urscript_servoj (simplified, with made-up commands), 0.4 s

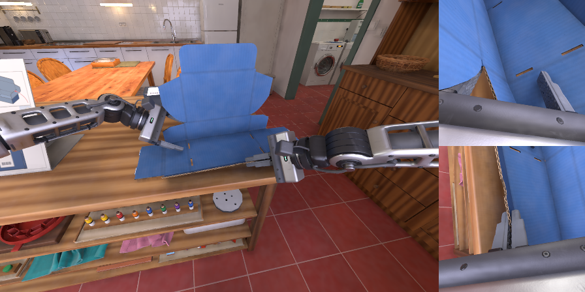R joints 116 56 -130 126 -114 15 -33, 438 -88 37, 44 68 -58, 67 18 72, 3. L joints 87 47 -95 78 -39 49 -109, 561 122 42, 19 -81 -55, -81 18 -55, 84. Torso joints 268. Base. Head 0 38. Camera 125 -1 334, 79 0 -61, 0 -100 0
right: servoj([2.0256, 0.9825, -2.2693, 2.2045, -1.9955, 0.2564, -0.5689])
right: rq_move(249)
left: servoj([1.5248, 0.8150, -1.6542, 1.3666, -0.6814, 0.8584, -1.9046])
left: rq_move(60)
set_torso([0.268])
set_base([0.000, 0.000, 0.0000])
set_head([-0.0004, 0.6621])

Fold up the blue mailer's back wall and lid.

right: servoj([2.1108, 0.8483, -2.2888, 2.0558, -1.2297, 0.3837, -1.0785])
right: rq_move(255)
left: servoj([1.5459, 0.8072, -1.7112, 1.3107, -0.6288, 0.8789, -1.7595])
left: rq_move(57)
set_base([0.000, 0.000, -0.0001])
